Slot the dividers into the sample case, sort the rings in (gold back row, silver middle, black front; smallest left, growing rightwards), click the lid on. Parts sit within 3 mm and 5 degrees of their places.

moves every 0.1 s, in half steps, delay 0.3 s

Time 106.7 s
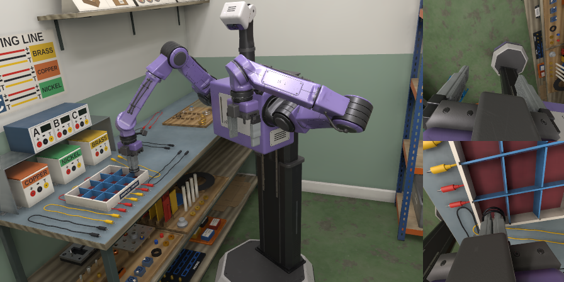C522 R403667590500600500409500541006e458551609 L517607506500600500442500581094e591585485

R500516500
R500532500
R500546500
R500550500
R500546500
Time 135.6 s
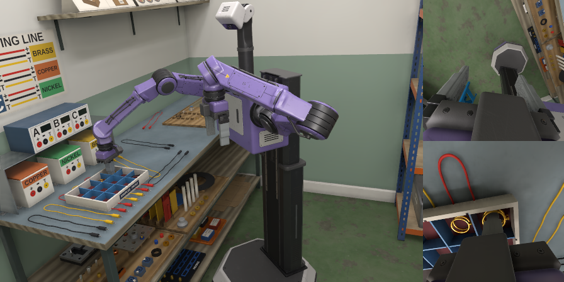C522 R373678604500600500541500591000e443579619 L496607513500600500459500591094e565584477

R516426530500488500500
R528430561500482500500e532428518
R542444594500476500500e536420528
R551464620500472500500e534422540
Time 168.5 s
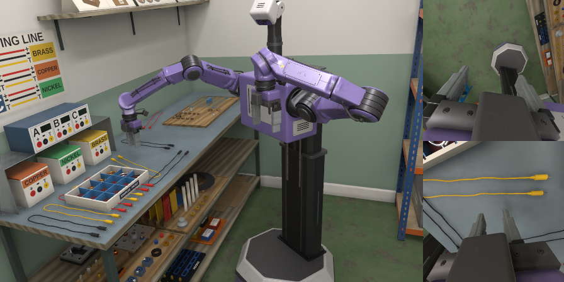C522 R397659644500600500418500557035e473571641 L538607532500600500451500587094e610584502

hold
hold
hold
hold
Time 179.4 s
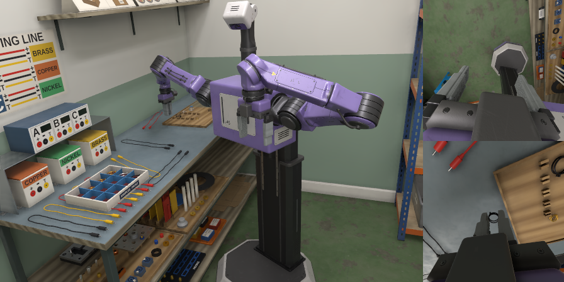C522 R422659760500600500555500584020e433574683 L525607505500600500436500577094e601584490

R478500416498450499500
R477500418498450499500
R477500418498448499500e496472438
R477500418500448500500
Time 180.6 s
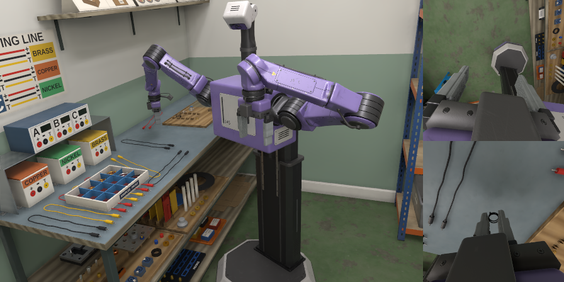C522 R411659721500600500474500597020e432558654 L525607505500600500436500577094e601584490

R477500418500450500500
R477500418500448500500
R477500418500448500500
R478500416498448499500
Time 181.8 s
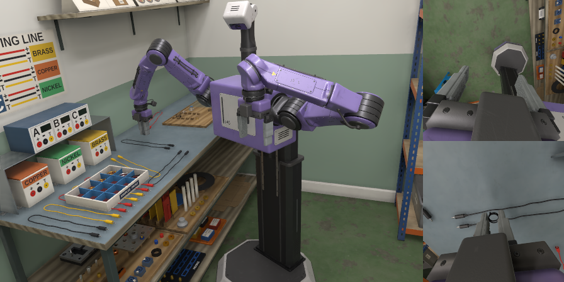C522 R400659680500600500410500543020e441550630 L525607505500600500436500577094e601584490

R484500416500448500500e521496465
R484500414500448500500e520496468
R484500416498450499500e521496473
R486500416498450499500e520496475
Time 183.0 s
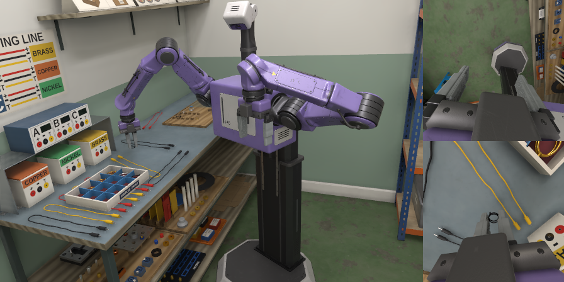C522 R392659638500600501409500459020e451548616 L525607505500600500436500577094e601584490

R490500415500450500500
R490500415500450500500
R490500415500450500500
R493500414498450499500e504510480
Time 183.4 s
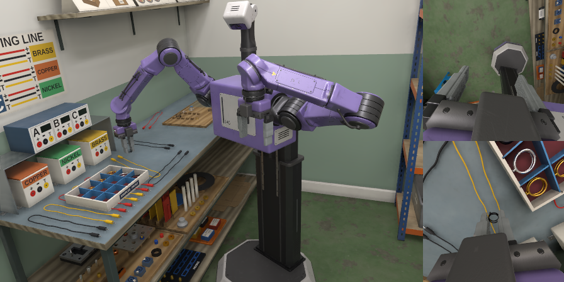C522 R391659624500600500424500435020e453549612 L525607505500600500436500577094e601584490

R493500414498450501500
R491500414498450501500
R491500414499450502500
R490500415500450500500
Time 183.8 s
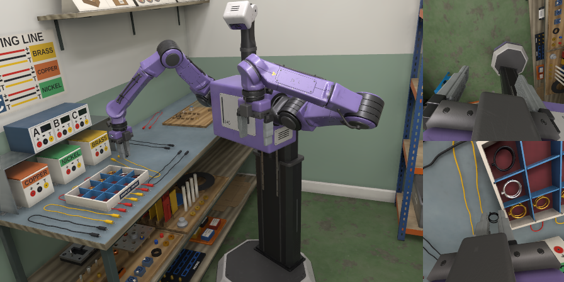C522 R390659610500600501446501416020e454550609 L525607505500600500436500577094e601584490

R490500415500448500500
R491500414500448500500e484514497
R491500414498450499500e482516497
R491500414498450499500
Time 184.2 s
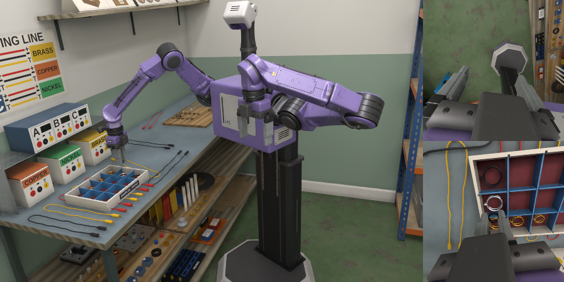C522 R388659596500600500472500404020e454553606 L525607505500600500436500577094e601584490

R492500416498450499500
R493500414500450500500
R491500414499450502500
R491502414500450500500
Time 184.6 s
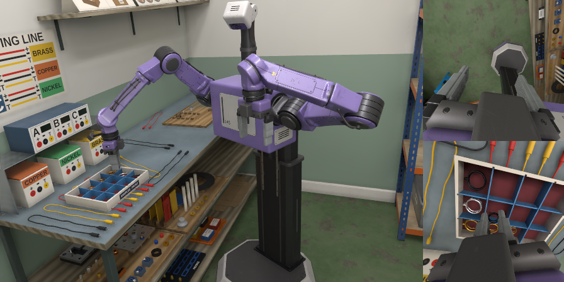C522 R387659584500600500497500400020e451556605 L525607505500600500436500577094e601584490

R491506414500448500500e474538490
R490508415498450499500
R490510417498450501500
R491514418498450501500
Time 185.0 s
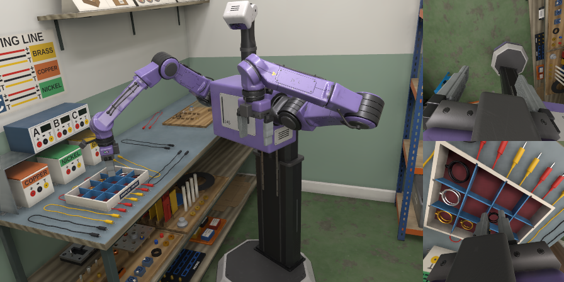C522 R386659570500600500525500403020e448561602 L525607505500600500436500577094e601584490

R492520422499452502500
R494530436500462500500
R495536455500476500500
R497530474
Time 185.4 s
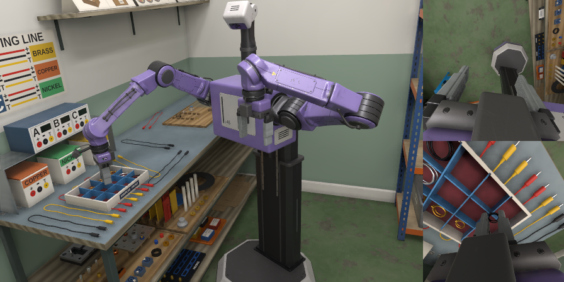C522 R384661554500600500555500416020e444569600 L525607505500600500436500577094e601584490

hold
hold
hold
hold
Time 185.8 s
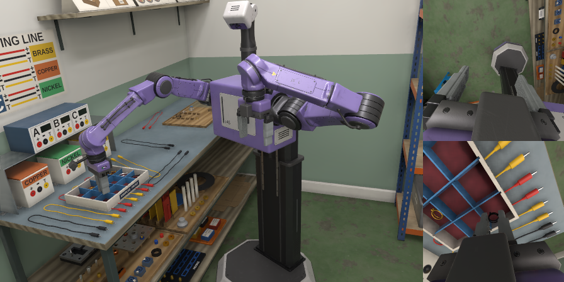C522 R383666545500600501568500427020e441578596 L525607505500600500436500577094e601584490

hold
R498516499
R498532501
R499548502
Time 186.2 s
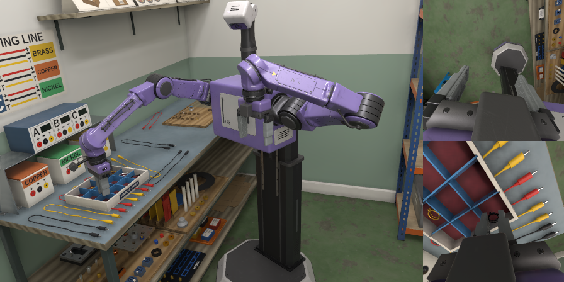C522 R383667545500600500569500427020e441579596 L525607505500600500436500577094e601584490

R500552500
R500548500
R500538500
hold
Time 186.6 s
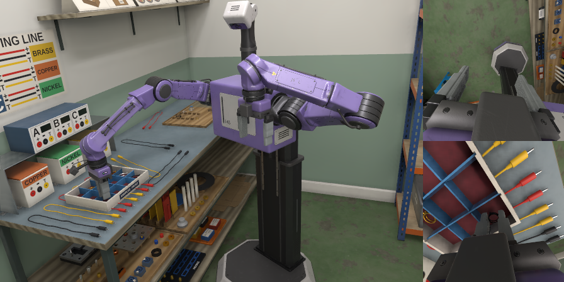C522 R383672545500600500569500427020e440581596 L525607505500600500436500577094e601584490

hold
R500504500
hold
hold
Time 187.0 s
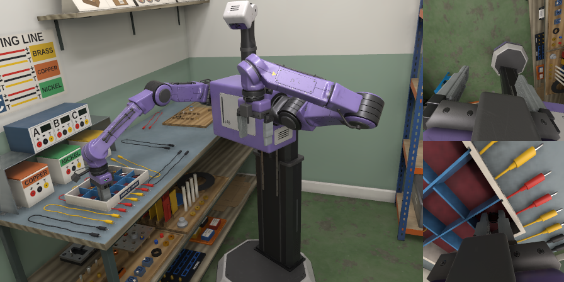C522 R383678545500600500569500427020e439585595 L525607505500600500436500577094e601584490

hold
R500502500500500500510
R500502500500500500508
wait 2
R500492500
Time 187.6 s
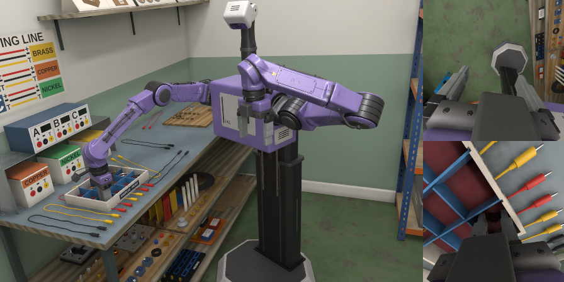C522 R383678545500600500569500427029e439586595 L525607505500600500436500577094e601584490

R500480500
R500464500
R500448500
R501434509
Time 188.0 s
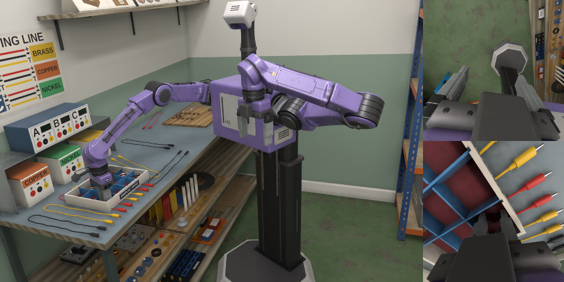C522 R383678545500600500569500427028e439586595 L525607505500600500436500577094e601584490

R502422520e519440514
R505424539e515428526
R507440559e507422544
R509462572e497428558
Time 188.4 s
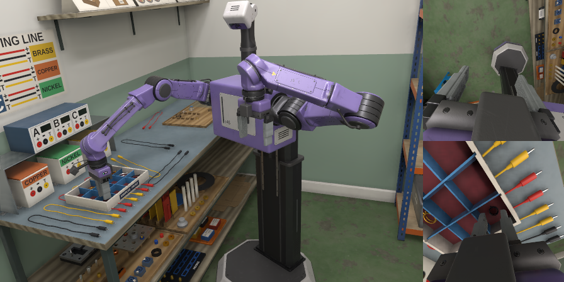C522 R383669545500600500569500427028e440581596 L525607505500600500436500577094e601584490

R510482570e490442560
R508492555e490462547
hold
hold
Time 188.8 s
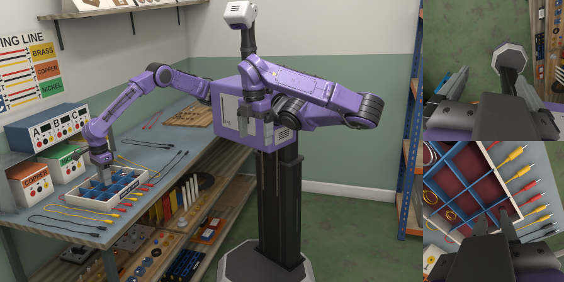C522 R384660553500600500569500427028e442568602 L525607505500600500436500577094e601584490

hold
hold
R499500502
B499500499
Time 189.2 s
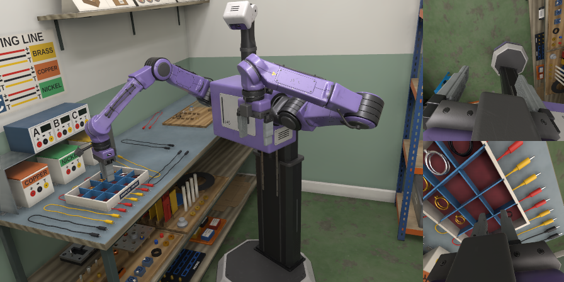C522 R385659560500600500569500427028e440564608 L525607505500600500436500577094e601585490

B492500494
B478500485
B463501474
B451501466
R505494510 L507494511 B444502461
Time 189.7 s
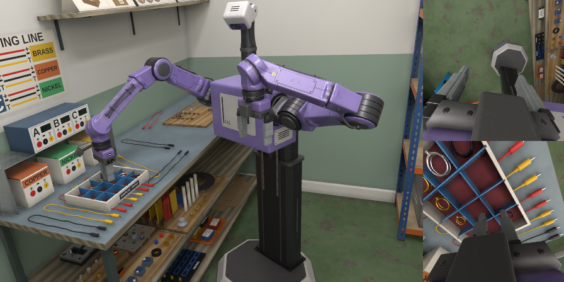C522 R385660561500600500568500427028e441564609 L525608505500600500436500577094e602584490

B441502459
B444502460
L497502497 B451502467
B462501474
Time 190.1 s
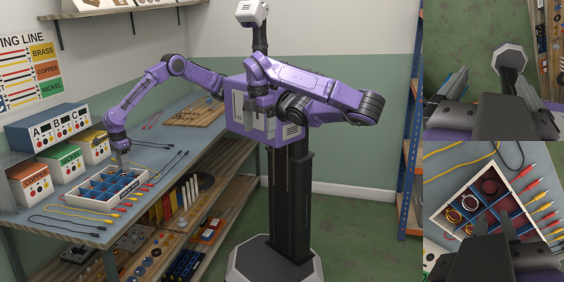C522 R395659583500600500563500422028e457564630 L530607517500600500442500582094e605584497

L497502497 B476501485
R496502493
R494504492
L494504494
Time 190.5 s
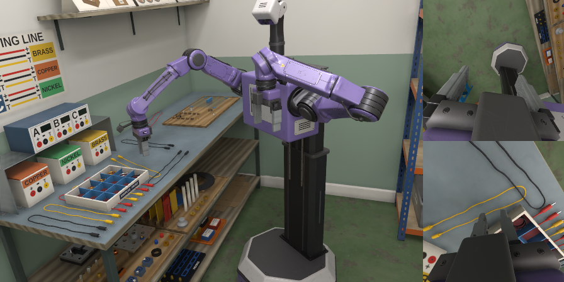C522 R413659616500600500553500415028e476564652 L539607534500600500452500588094e610584503

hold
hold
hold
hold
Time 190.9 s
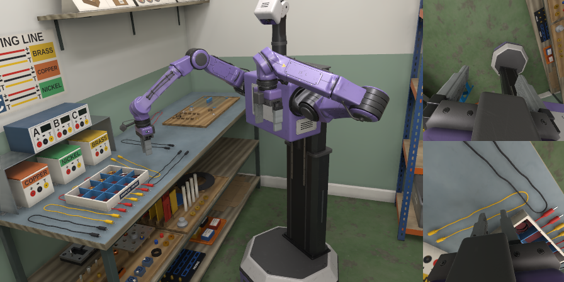C522 R414660617500600500552500415028e478564653 L539608534500600500453500588094e611584504

hold
hold
hold
hold
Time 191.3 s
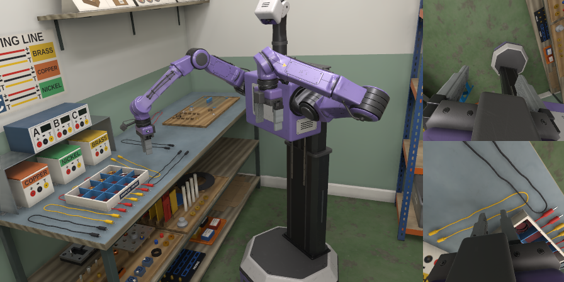C522 R414659618500600500552500415028e478564653 L540607535500600500453500588094e611584504

hold
hold
R509500526500516500513e502484521
R517500553500530500500e506470535
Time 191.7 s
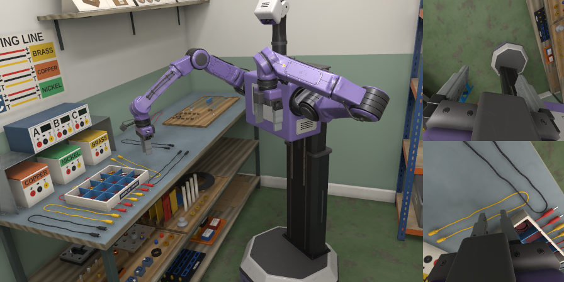C522 R414659618500600500552500415028e478564654 L540607535500600500453500588094e611584504

R525498577500542500500
R528500586500548500500
R530500588500550500500
R530500588500552500500
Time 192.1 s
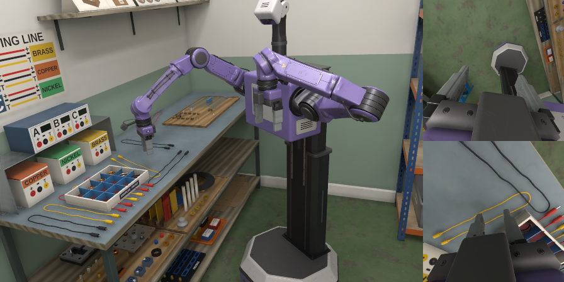C522 R415659620500600500549500413040e479562656 L540607535500600500453500588094e611584504

R530500588500552500500
R529500590501552498500
R529500590501552498500
R529500590501552498500
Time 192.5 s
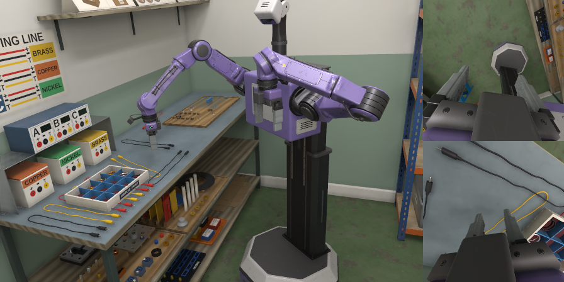C522 R419659635500600500520500402041e482555662 L540607535500600500453500588094e611584504

R529500590500550500500
R529500590500550500500e523478520
R530500588500550500500
R530498588502552499500
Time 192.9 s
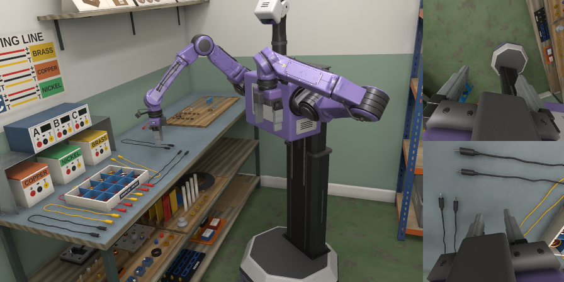C522 R424659650500600500491500400041e485550667 L540607535500600500453500588094e611584504

R528498588502552499500
R529500590501552498500e515486513
R529500590500552500500
R529500590500550500500
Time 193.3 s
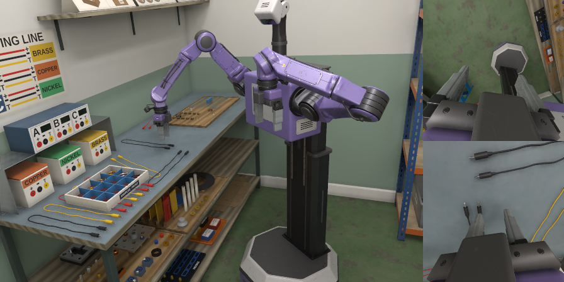C522 R428659664500600499463499407041e489546671 L540607535500600500453500588094e611585504

R530500588502550501500
R530500588500550500500
R530500588500552500500
R529500590501552498500
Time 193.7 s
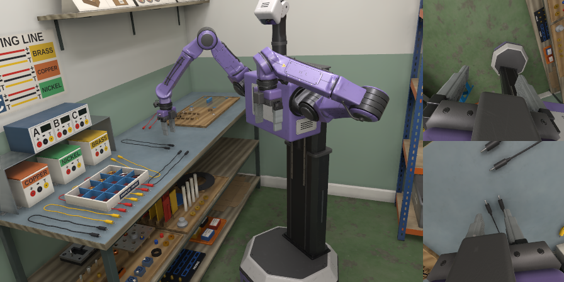C522 R433659679500600499437500422041e491544674 L540607535500600500453500588094e611584504

R529500590501552498500e501498517
R529500590502550499500
R530500588502550501500
R530500588502550501500
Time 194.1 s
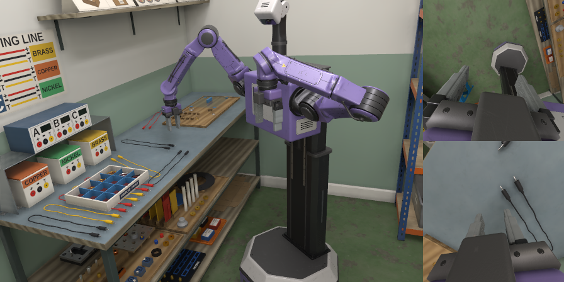C522 R438659694500600499418499443041e493543678 L540607535500600500453500588094e611584504

R530500588500552500500
R529500590500552500500
R527500590500552500500
R529500590501550498500
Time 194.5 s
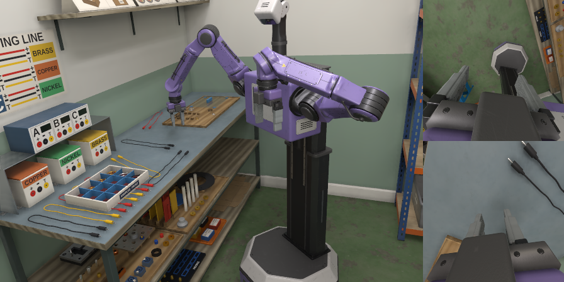C522 R442659708500600500405500469041e493543682 L540607535500600500453500588094e611584504

R530500588502550499500
R530500588502552499500e489512524
R530500588502552501500e488514526
R529500590500552500500e487516529
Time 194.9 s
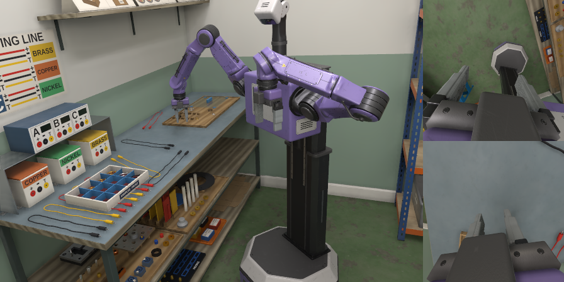C522 R447659723500600499400500498041e492543687 L540607535500600500453500588094e611584504

R529500590500550500500
R529500590500550500500
R529500590502550501500
R529500590502552501500
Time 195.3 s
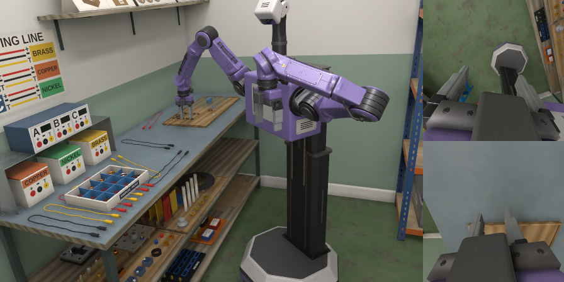C522 R451659737500600500404500527041e490546692 L540607535500600500453500588094e611585504

R530500588502552501500
R530500588500552500500
R530500588500552500500
R529500590501550498500
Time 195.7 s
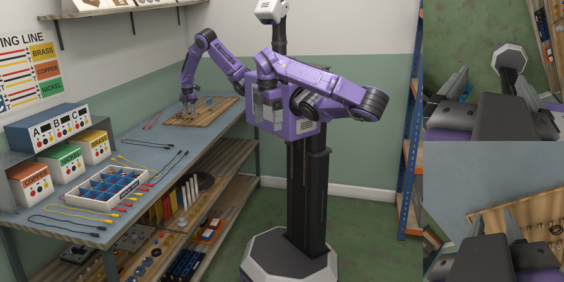C522 R456659752500600500416500554041e489549699 L540607535500600500453500588094e611585504

R529500590501550498500
R530500588500550500500e490536545
R530500588502552501500
R530500588502552501500
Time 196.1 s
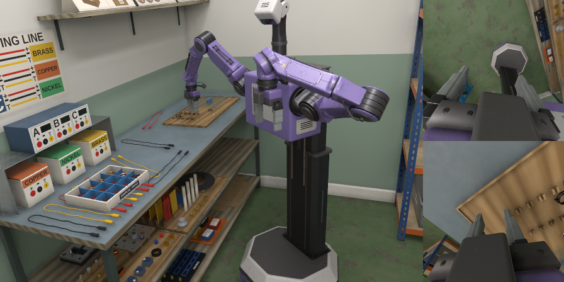C522 R460659765500600500432500573041e488553706 L540607535500600500453500588094e611585504

R530500588502552501500
R530500588500550500500
R530500588500550500500
R529500590500550500500
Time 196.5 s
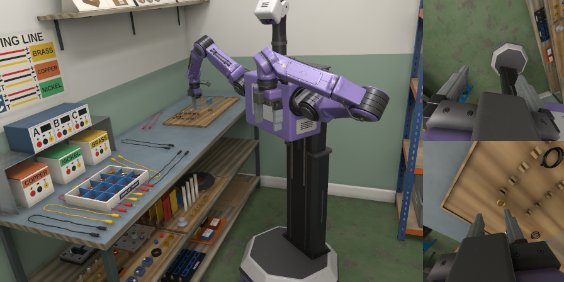C522 R464659779500600499456500590041e486559714 L540607535500600500453500588094e611584504

R529502590502552501500
R528504588502552501500
R528508588502552501500
R528510588502550501500e523578561
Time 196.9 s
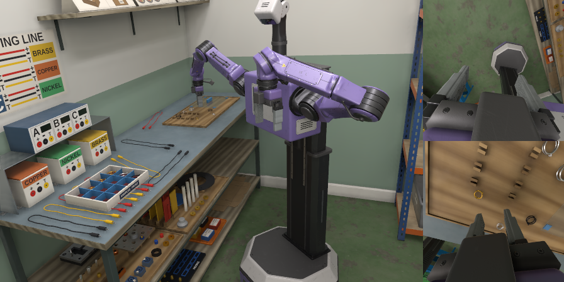C522 R469659794500600499483501599041e488567724 L540607535500600500453500588094e611584504

R528518586502550501500e524590558
R526524581502548501500e531600557
R521534563500536500500e536594546
R514540542500524500500e531580537
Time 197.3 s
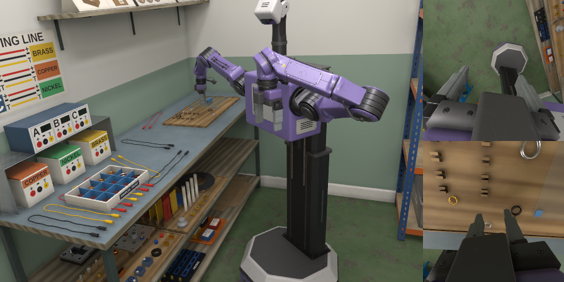C522 R474660811500600499517501599041e491577734 L540607535500600500453500588094e611585504

R508532523
hold
hold
hold
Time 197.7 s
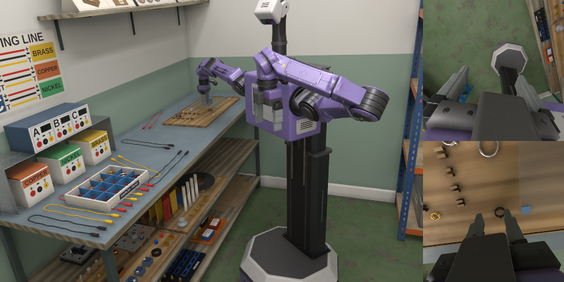C522 R478665822500600499538501592041e496592742 L540607535500600500453500588094e611585504

hold
hold
R515512498
R530526497
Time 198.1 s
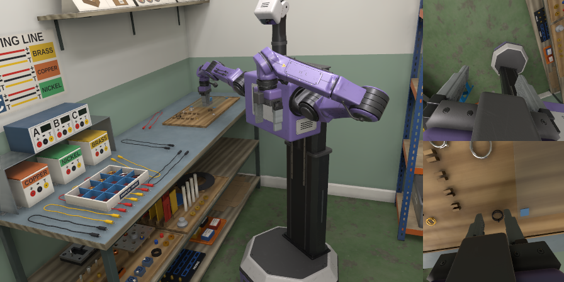C522 R478667823500600500540500592041e498596743 L540607535500600500453500588094e611584504

R535538496
R526542496
R515540498
R506534500
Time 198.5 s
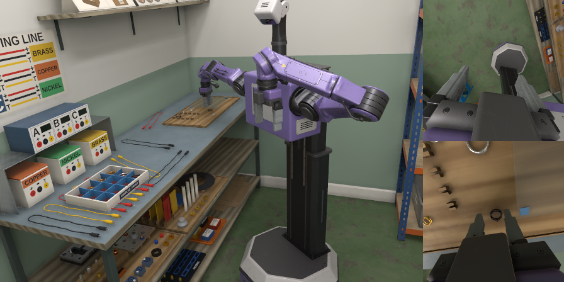C522 R480669823500600500540500592041e497595743 L540607535500600500453500588094e611584504

R502522499
hold
hold
R500500500
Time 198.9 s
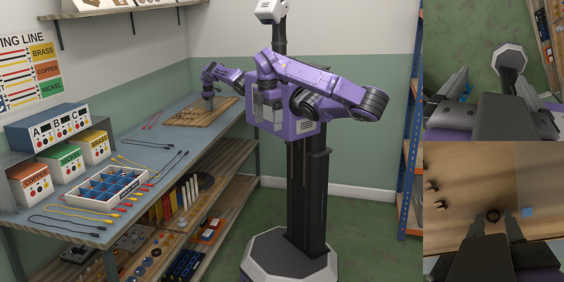C522 R483676823500600500540500592041e498597743 L540607535500600500453500588094e611584504

hold
hold
R500500500500500500460
hold
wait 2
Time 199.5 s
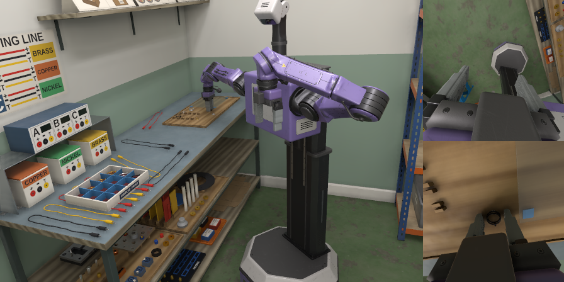C522 R483677822500600500540500592041e498597744 L540607535500600500453500588094e611584504

R500498500
R500496500
R500486500
R500470500
R499452498
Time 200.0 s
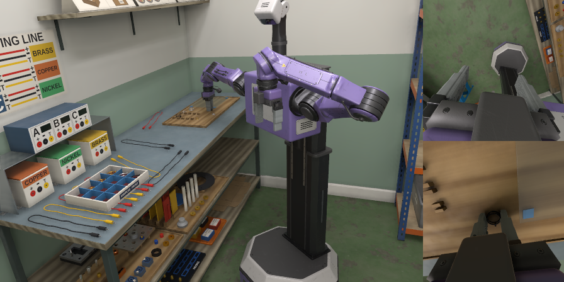C522 R483677822500600500540500592029e498597743 L540607535500600500453500588094e611584504

R498436493
R497430482
R492432464
R488444450
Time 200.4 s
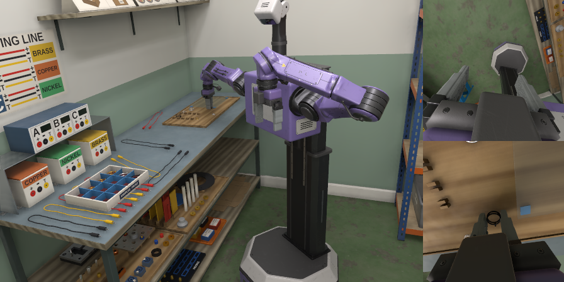C522 R483672822500600500540500592029e497595743 L540607535500600500453500588094e611584504

R485462441
R483478440
R485490445
R488496459
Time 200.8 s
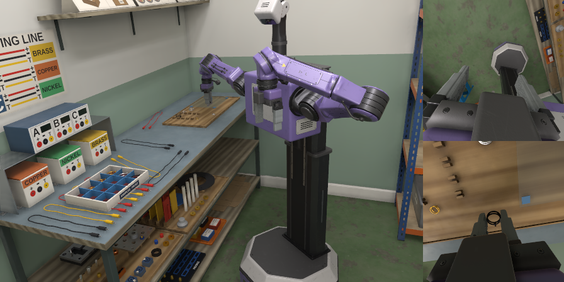C522 R482662818499600500540500592029e492585738 L540607535500600500453500588094e611584504

R493500475
hold
hold
hold
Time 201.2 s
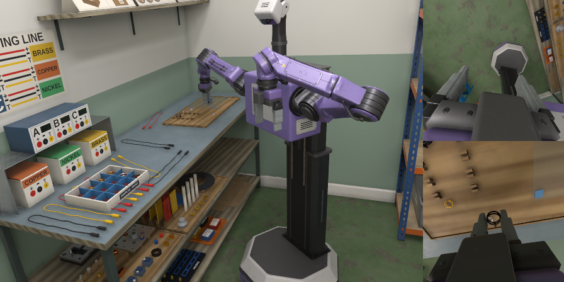C522 R479659809500600500540500592029e488577730 L540607535500600500453500588094e611584504

B501500500
B509500502
B523500506
B538500504
B549499500
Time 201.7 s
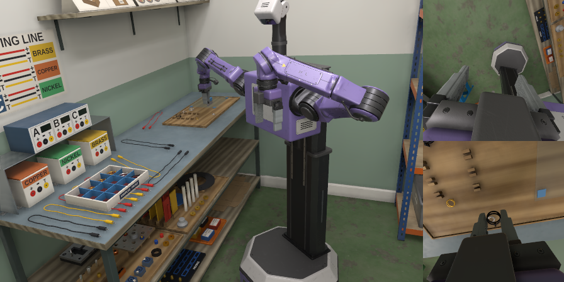C522 R479659808500600500540500592029e487576729 L540607535500600500453500588094e611584504

B555499502
B555499505
B549499505
B537498503
